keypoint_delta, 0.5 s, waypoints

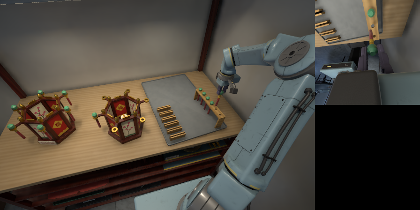R 316 508 583, 0 100 0, 95 0 32, 21. Base. Camera 747, 0 72 69, 100 0 0

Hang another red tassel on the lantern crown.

R332446440520501506481501493
